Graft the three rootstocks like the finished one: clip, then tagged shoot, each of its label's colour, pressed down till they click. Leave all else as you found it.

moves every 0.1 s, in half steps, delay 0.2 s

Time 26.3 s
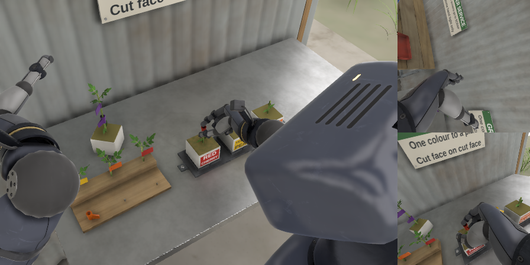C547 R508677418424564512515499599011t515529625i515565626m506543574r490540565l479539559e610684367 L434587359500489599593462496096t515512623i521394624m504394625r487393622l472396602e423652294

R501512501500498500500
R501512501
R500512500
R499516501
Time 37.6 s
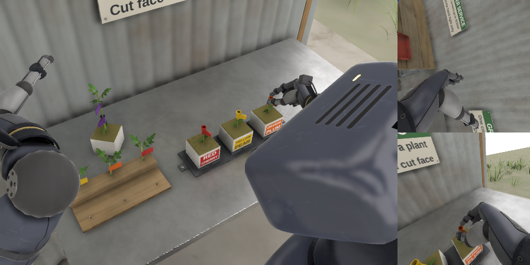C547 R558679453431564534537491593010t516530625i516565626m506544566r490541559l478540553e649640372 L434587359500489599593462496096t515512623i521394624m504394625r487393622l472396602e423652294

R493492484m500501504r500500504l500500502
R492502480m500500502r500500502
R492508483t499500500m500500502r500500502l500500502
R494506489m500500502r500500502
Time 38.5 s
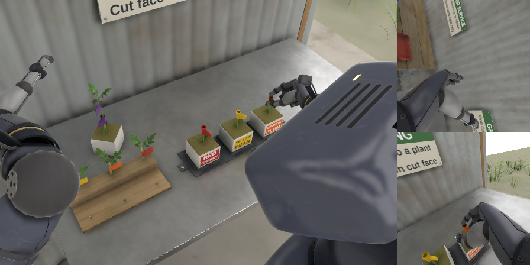C547 R556677449431564534537491593011t515528624i516566626m506544574r490540566l478540559e650639372 L434587359500489599593462496096t515512623i521394624m504394625r487393622l472396602e423652294

R500508497
R500510497
R500510500
R500510500
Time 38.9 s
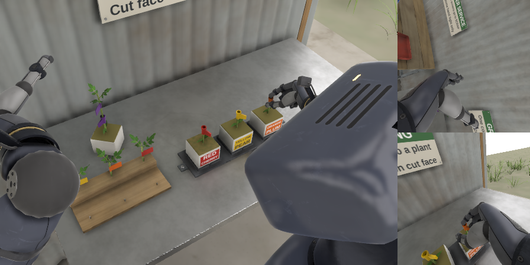C547 R556678449431564534537491593011t515528624i516566626m506544574r490540566l479540559e650640371 L434587359500489599593462496096t515512623i521394624m504394625r487393622l472396602e423652294

R500512500i499499500
R499514501
R499518501497498500500
R499522501
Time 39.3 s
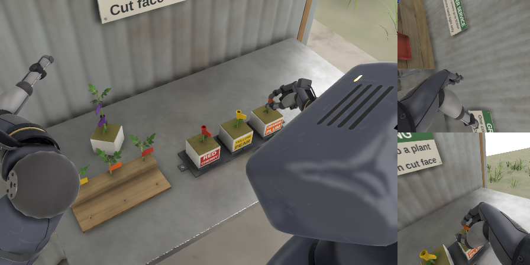C547 R556679449431563535537490592011t515528624i516566626m506544574r490540566l479540559e650642371 L434587358500489599593462496096t515512623i521394624m504394625r487393622l472396602e423652294

R499526501
R499530501
R497534500i498500500
R497536500
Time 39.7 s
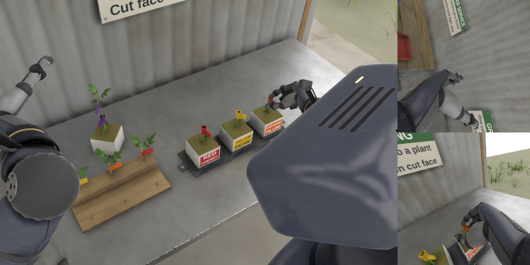C547 R556679449430563535536489593011t515528624i516565625m506544574r490540566l479540559e649642370 L435587358500489599593462496096t515512623i521394624m504394625r487393622l472396602e423652294

R497538500i497501500
R497540500
hold
R499506507499500499500i496500500
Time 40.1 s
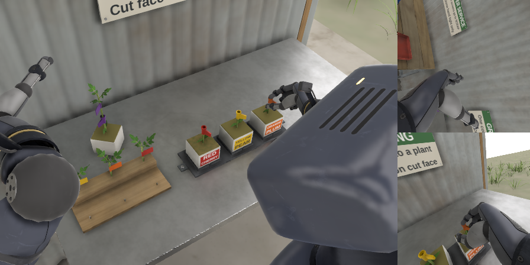C547 R556680449430562536536487592011t515528624i516565625m506544574r490540566l479540559e649644370 L435587358500489599593462496096t515512623i521394624m504394625r487393622l472396602e423652294

hold
hold
hold
Ri497505501
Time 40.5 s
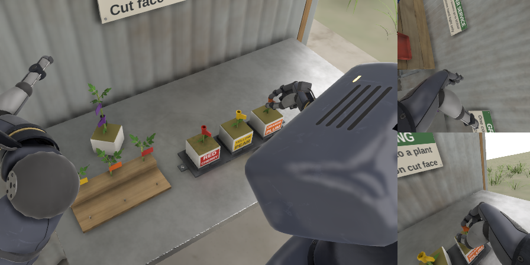C547 R556679450431562537536486592009t515528624i515562625m506544574r490540566l479540559e649644369 L435587359500489599593462496096t515512623i521394624m504394625r487393622l472396602e423652294

hold
R494498503496498501500t500496500i496509500
R486478500490496501500i496510500
R466460502489492500500i496510500
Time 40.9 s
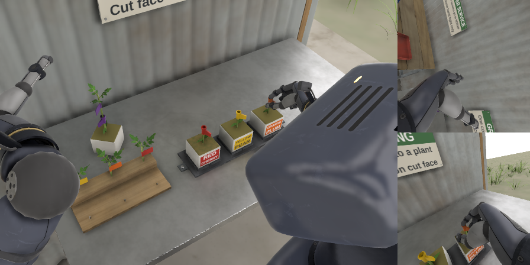C547 R556679450430562535536488592011t515528624i515564625m506544574r490540566l479540559e649643370 L434587358500489599593462496096t515512623i521394624m504394625r487393622l472396602e423652294

R436458506492486497500i498504500
R414466506494480497500i500498500
R404478502494474497500i501496500
R401488499496470496500
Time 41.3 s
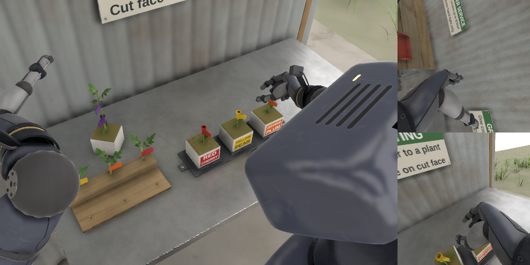C547 R546672450429565526529493595019t515525624i514573625m506544574r490540566l479540559e646642375 L434587359500489599593462496096t515512623i521394624m504394625r487393622l472396602e423652294

R400496492494468494500
R403506486493468496500
R407514482494468497500i500499500
R411522478496466496500
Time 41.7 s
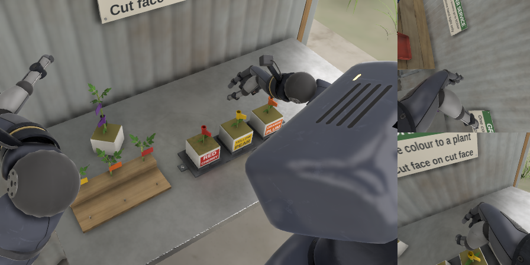C547 R524671448427568507507497600017t515524624i515570625m506544574r490540566l479540559e632652384 L434587359500489599593462496096t515512623i521394624m504394625r487393622l472396602e423652294

R414528472494466494500e439510529
R417532469493466496500
R418538465493466496500
R420544461494468497500
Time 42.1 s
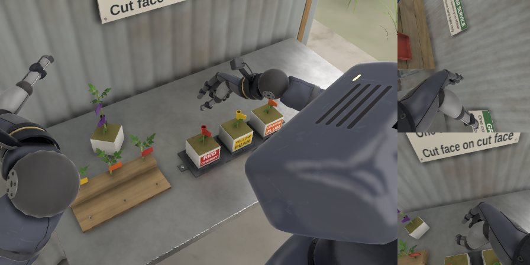C547 R505676442431571485481502598017t515524624i515569626m506544574r490540566l479540559e617656391 L434587359500489599593462496096t515512623i521394624m504394625r487393622l472396602e423652294

R424548457496472496500
R431548455496474496500
R441546457497478497500
R452540463499484499500
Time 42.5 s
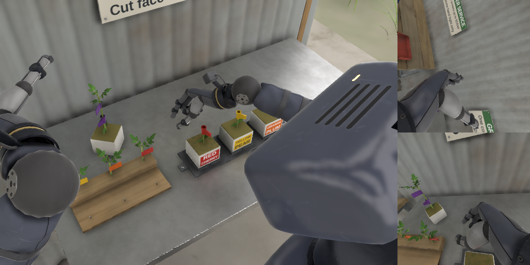C547 R486687431440572465457508590017t515524624i515569625m506544574r490540566l479540559e600660394 L434587359500489599593462496096t515512623i521394624m504394625r487393622l472396602e423652294

R465532470497490500500
R479520479497494500500
R492508489
R499502499
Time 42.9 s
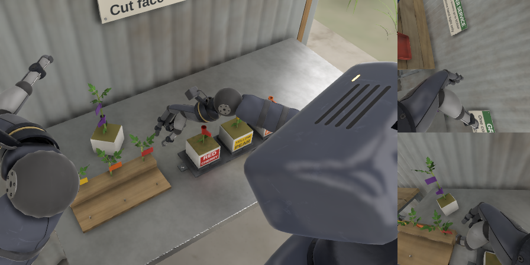C547 R478694425444571458449509585017t515524624i515569625m506544574r490540566l479540559e594663394 L434587359500489599593462496096t515512623i521394624m504394625r487393622l472396602e423652294

R500500500
hold
R496502496501500499500t500505500i500495500
R486504486
R478506477503502500500t500505500i500494500
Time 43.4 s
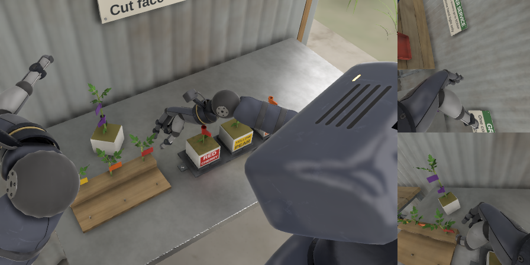C547 R477695424444572458449510585016t515525624i515568626m506544574r490540566l479540559e592664393 L434587359500489599593462496096t515512623i521394624m504394625r487393622l472396602e423652294

R475508474t500505500i500494500e483506497
R478508477501500499500t500504500i500494500
R480506483t500505500i501494500
R487506487t500505500i501494500
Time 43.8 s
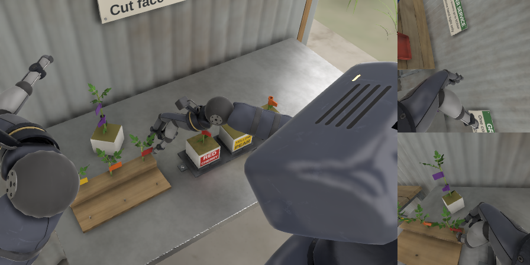C547 R472696419444572460449509586006t515532625i515561626m506544574r490540566l479540559e589665393 L434587359500489599593462496096t515512623i521394624m504394625r487393622l472396602e423652294

R494502494t500505500i501494500
Rt500505500i501494500
Rt500505500i500495500
Rt500505500
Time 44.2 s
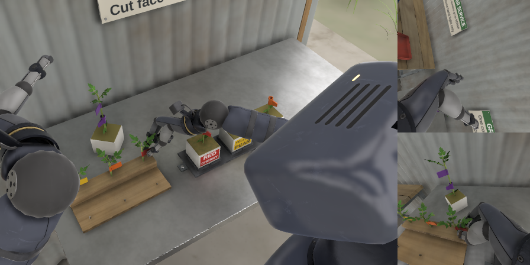C547 R471697417445573459449509586000t515537625i516555626m506544574r490540566l479540559e587666392 L434587359500489599593462496096t515512623i521394624m504394625r487393622l472396602e423652294

Rt501504498i501494498
Rt502516493i503482493m500500498r500501498l500500498
Rt503527487i506471485m500500497r500500497
Rt504532484i506467481m500500497l501500497
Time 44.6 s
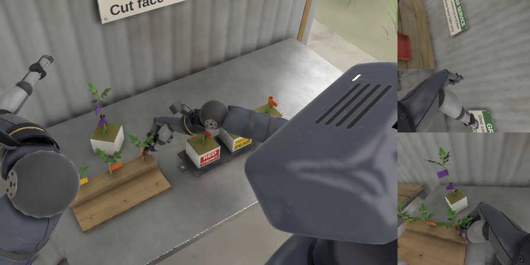C547 R471697417445573459449509586000t515539625i517552626m506544574r490540566l479540559e587666392 L434587359500489599593462496096t515512623i521394624m504394625r487393622l472396602e423652294

Rm500500497r500500497
Rm500500497r500500497l501500498
Rt506531484m500500497r500500497l500500498
Rt507531484m500500497r500500497l500500498
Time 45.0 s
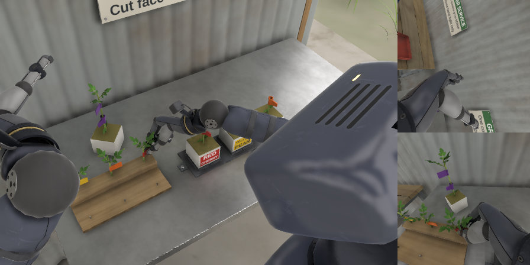C547 R471697417444573459449509586000t513541624i517550625m506544570r490540562l479540556e587666392 L434587359500489599593462496096t515512623i521394624m504394625r487393622l472396602e423652294

hold
Rm500500497r500501497l500501498
R500494500
R501480501m500500497l500501498
R501468501
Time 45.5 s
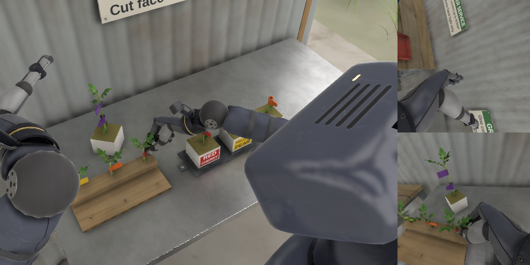C547 R471697417445573459449509586000t514541624i517550625m506544566r491540559l479540554e587666392 L434587359500489599593462496096t515512623i521394624m504394625r487393622l472396602e423652294

R500464500m500501498r499501499
R506460500l500501499
R518448504
R534436509t508531484i507469482r500501499
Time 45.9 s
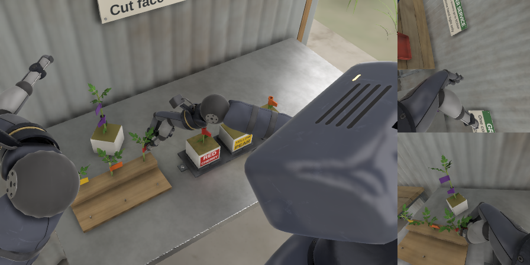C547 R471691417444573459449509586000t514541624i517550625m506544563r490541557l479541552e587664393 L434587359500489599593462496096t515512623i521394624m504394625r487393622l472396602e423652294

R552424513501500499500
R566420516500498497500
R575422519500498497500
R580432519501498496500e564452511
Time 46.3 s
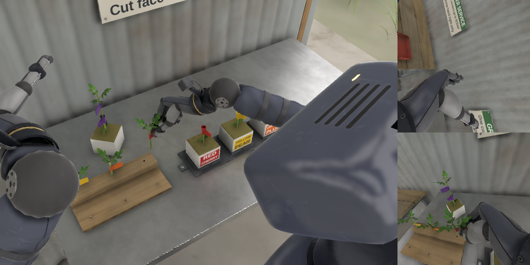C547 R478678419445573460449509586000t514541624i517550625m506545563r490542556l478542551e593659396 L434587359500489599593462496096t515512623i521394624m504394625r487393622l472396602e423652294

R585438521
R586452519500498497500
R582472518
R568490515
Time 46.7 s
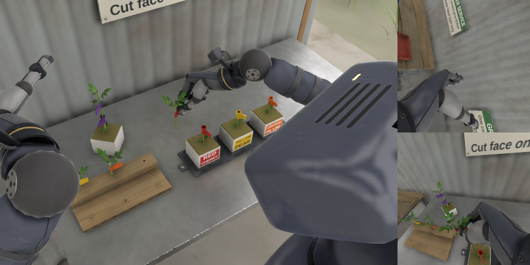C547 R495662424447575460449509586000t514541624i517550625m506545563r490542556l478542551e607649398 L434587359500489599593462496096t515512623i521394624m504394625r487393622l472396602e423652294

R545510509
R523516506
R508512503
hold
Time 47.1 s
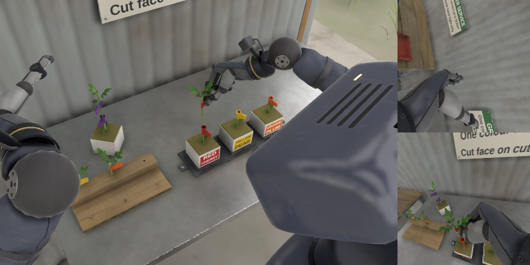C547 R510660427448575460448510585000t514541624i517550625m506545563r490542556l478542551e621645395 L434587359500489599593462496096t515512623i521394624m504394625r487393622l472396602e423652294

R500500500
hold
R500502500
R500506500
R500512500500500503500
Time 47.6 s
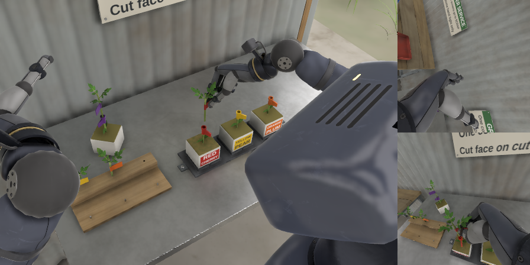C547 R511661427448575460448510585000t514541624i517550625m506545563r490542556l478542551e621645395 L434587359500489599593462496096t515512623i521394624m504394625r487393622l472396602e423652294

R500512500
R501512499499500504500t509531483r500501500
R501510499499500504500
R500512500
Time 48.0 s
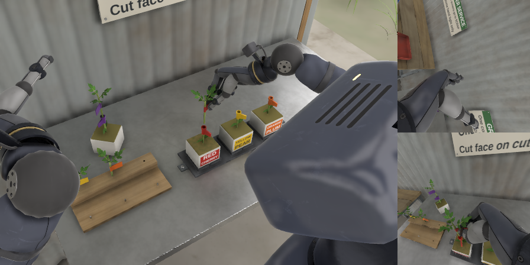C547 R511663427446574460448509585000t514541624i517550625m506545563r490542556l478542551e621646394 L434587359500489599593462496096t515512623i521394624m504394625r487393622l472396602e423652294

R500510500
R500512500
R500512500
R500512500
